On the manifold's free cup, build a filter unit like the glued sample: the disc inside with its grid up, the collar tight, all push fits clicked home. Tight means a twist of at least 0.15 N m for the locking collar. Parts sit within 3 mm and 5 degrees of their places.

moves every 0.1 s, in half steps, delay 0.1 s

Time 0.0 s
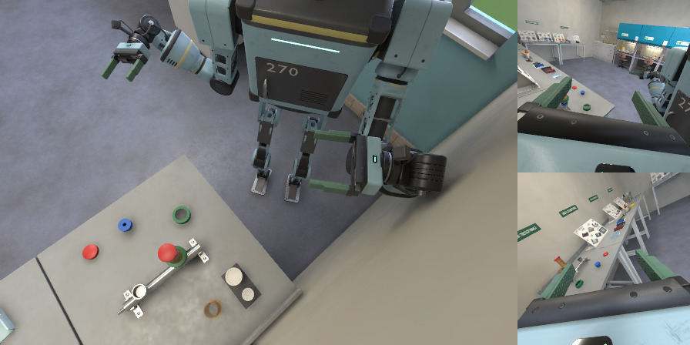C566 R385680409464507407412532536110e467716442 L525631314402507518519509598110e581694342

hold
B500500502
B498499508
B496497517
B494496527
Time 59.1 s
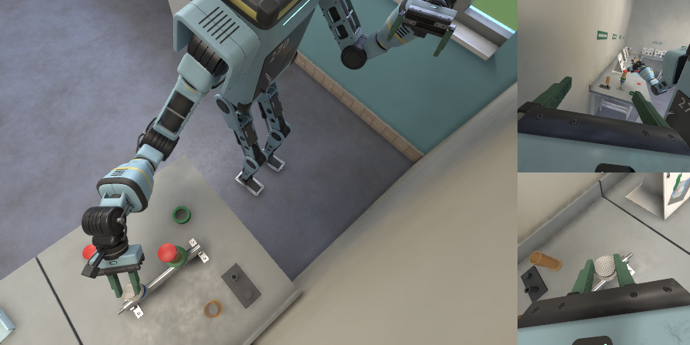C566 R413706250510570429401500486036e422695360 L596631393445507417417509555110e593694455

R500516500
R500514500
R500508500
hold
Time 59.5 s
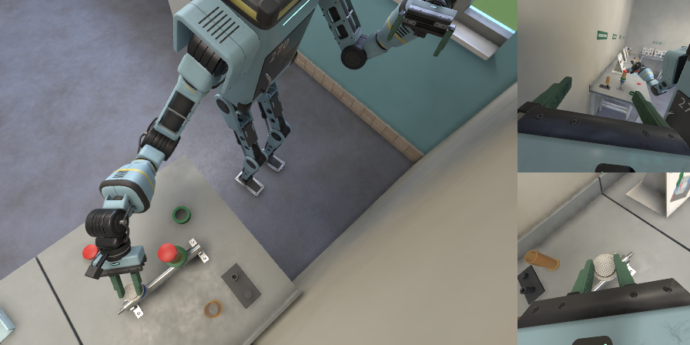C566 R414708250510569429401500486036e422696361 L596631393445507417417509555110e593694455

hold
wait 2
R500502500501500501523
hold
hold
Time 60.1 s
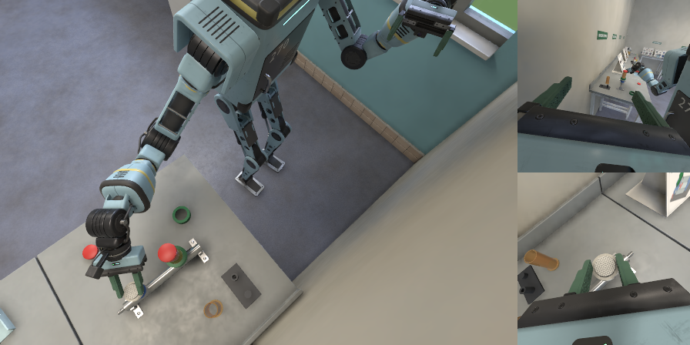C566 R414708251509570429401499486057e422696361 L596631393445507417417509555110e592694455

hold
R500500500
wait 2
R500478503
R503454503
R512430489
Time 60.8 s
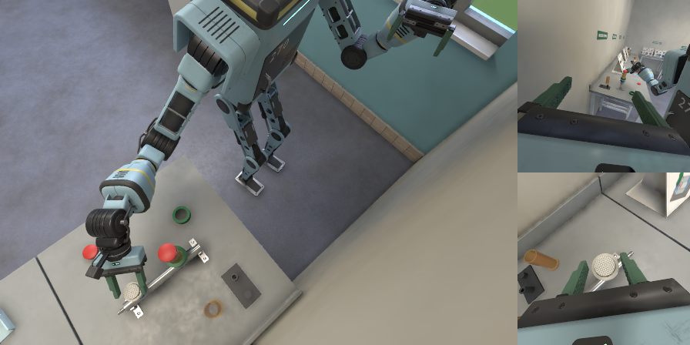C566 R414707251509570429401499486059e422695360 L596631393445507417417509555110e593694455

R522420474e495470453
R537416458
R547424448
R558434442
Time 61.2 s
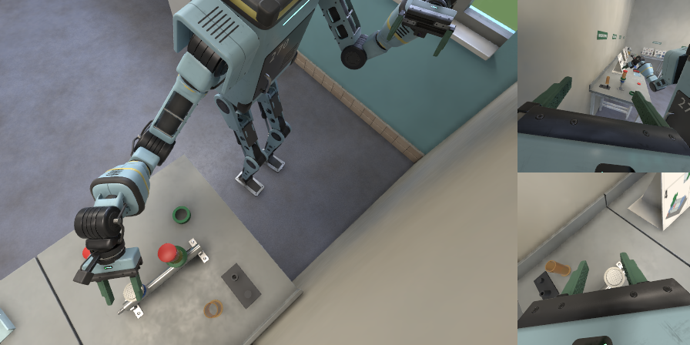C566 R418691246509570429401499486059e420689352 L596631393445507417417509555110e593694455

R569446442499500499503
R581460447
R591476457e525472453
R594502476e528494471
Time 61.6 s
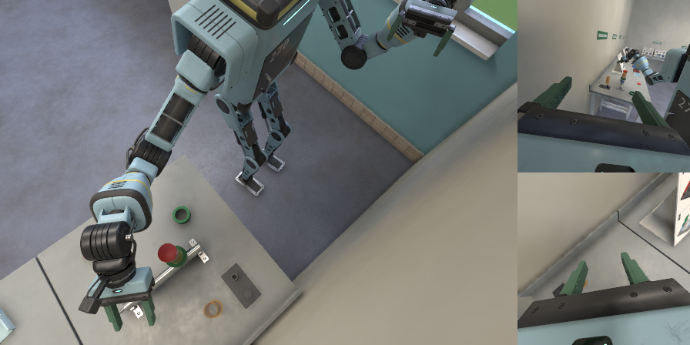C566 R435678232509569429401499487062e424678336 L596631393445507417417509555110e593694455

R595526497
R584550520
R571562538
R556574552501498499500
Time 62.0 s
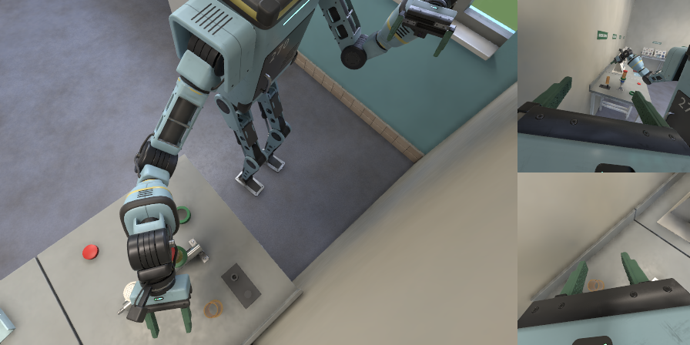C566 R454685233509569428401499487062e428684338 L596631393445507417417509555110e592694455

R543578556
R529580555
R520578552
R513562537
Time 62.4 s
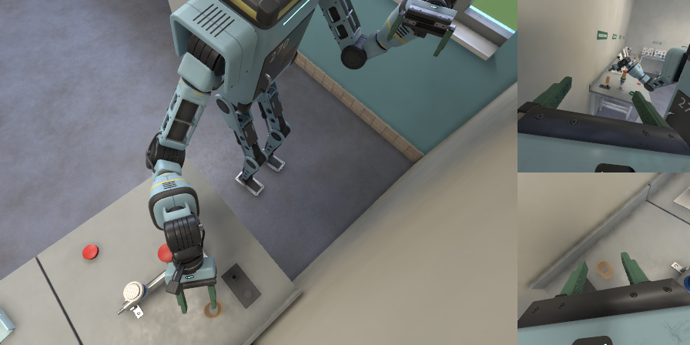C566 R463702245510570429401500486062e429695350 L596631393445507417417509556110e592694455

R508546523
R504530510
R501518501
hold
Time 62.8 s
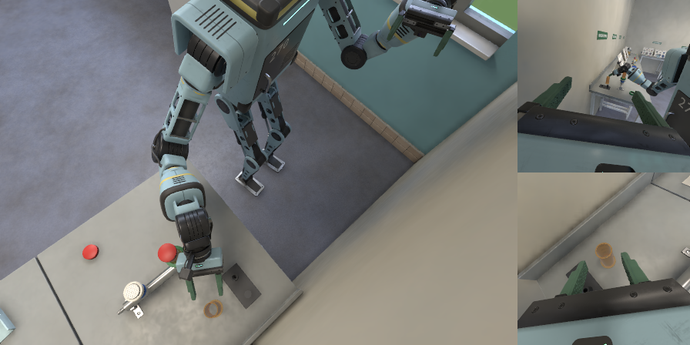C566 R464710249510569429401500486062e429698355 L596631393445507417417509555110e592694455

hold
R500500500
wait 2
R503500489
R508504476
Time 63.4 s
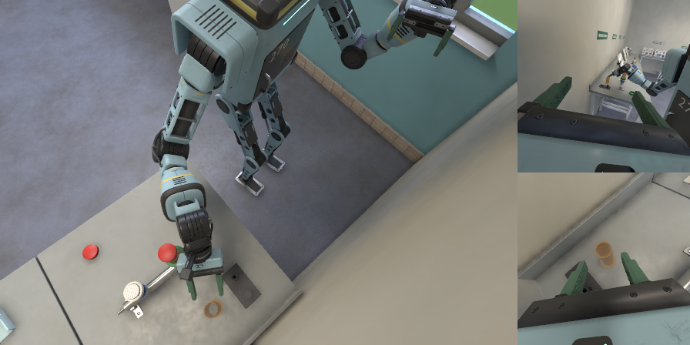C566 R464711249510570429401500486062e430698354 L596631393445507417417509555110e592694455

R509516462
R506532456
R503548468
R499558484499500501500
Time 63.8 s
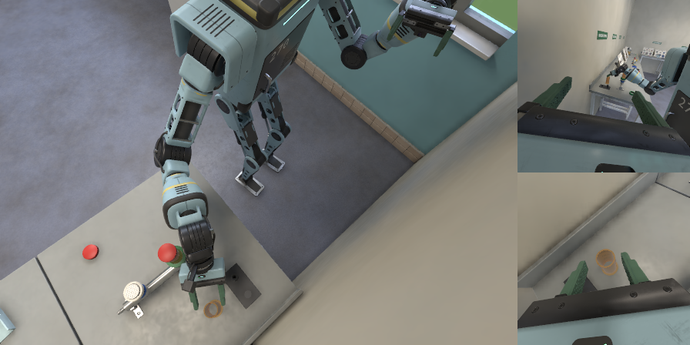C566 R466716241510570429401500486062e433697349 L596631393445507417417509555110e592694455

R499554493
R499538493
R502526493
R502520493
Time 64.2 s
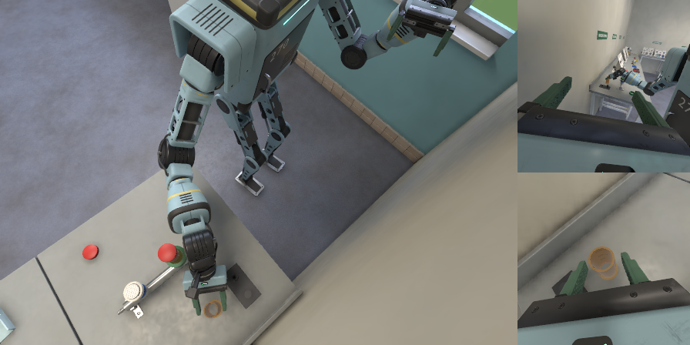C566 R466726239510569429401499486062e435698350 L596631393445507417417509555110e592694455

hold
hold
R500500500
hold
